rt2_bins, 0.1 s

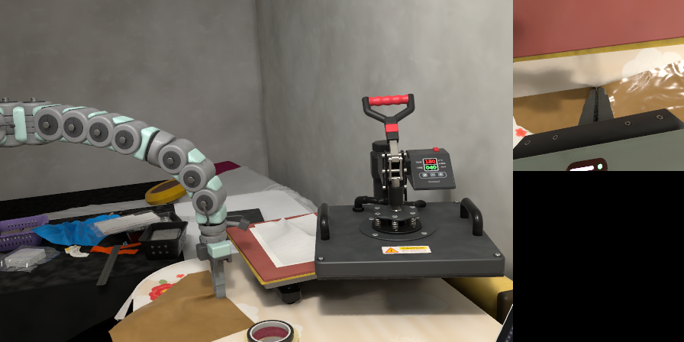R 704 -90 769, 0 0 -100, 20 -98 0, 3. Base. Camera 593 -1335 1382, 18 95 -24, 98 -20 -8

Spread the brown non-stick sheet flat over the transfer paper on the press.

0 129 128 137 128 128 128 255 128 128 128
